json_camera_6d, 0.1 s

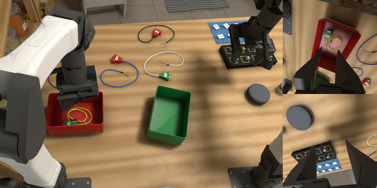R 336 -102 791, -12 46 88, -99 -2 -12, 75. L -213 23 674, -6 67 74, -22 -73 64, 38. Camera 719, 9 -50 -86
{"right": {"position": [0.336, -0.102, 0.791], "rotation": [0.040, 0.890, -0.454, -0.992, -0.017, -0.122], "gripper": 0.075}, "left": {"position": [-0.213, 0.023, 0.674], "rotation": [-0.973, 0.127, -0.191, -0.222, -0.732, 0.644], "gripper": 0.038}}

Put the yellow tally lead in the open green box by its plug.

{"right": {"position": [0.336, -0.102, 0.791], "rotation": [0.040, 0.890, -0.454, -0.992, -0.017, -0.122], "gripper": 0.075}, "left": {"position": [-0.212, 0.026, 0.673], "rotation": [-0.979, 0.104, -0.175, -0.194, -0.734, 0.651], "gripper": 0.038}}
